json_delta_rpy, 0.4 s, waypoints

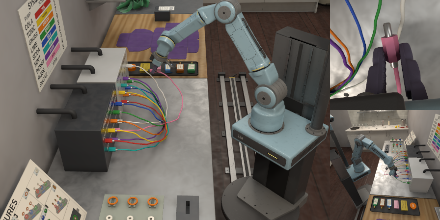R 276 -551 144, 19 -37 -91, -89 -45 0, 16. Base. Camera 1356 788 1128, -53 -62 -58, -74 67 -3

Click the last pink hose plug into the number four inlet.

{"arm": {"position": {"x": 73.9, "y": -38.0, "z": -4.5}, "rotation": {"roll": -0.3, "pitch": 0.0, "yaw": 17.6}, "grip": 0.00}, "base": {"forward": -0.1, "left": -0.1, "turn_left": 0.0}}
